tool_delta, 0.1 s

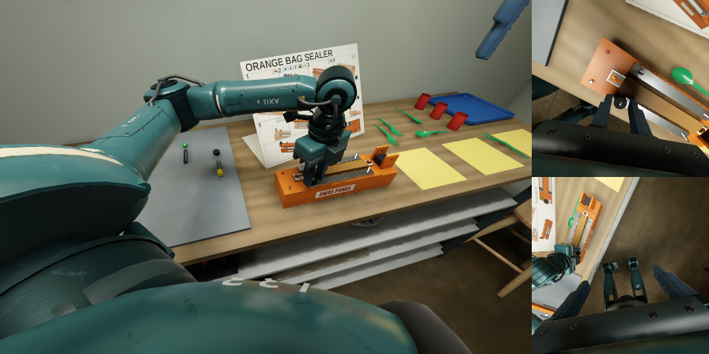R 270 50 198, 0 100 0, 82 0 -57, 110. L 115 347 335, 0 100 0, 83 0 56, 29. Base. Head 34 46. Camera 434, 0 72 70, 100 0 0

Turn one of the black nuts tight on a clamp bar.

R500500500 L500500500500500464500 B500500500
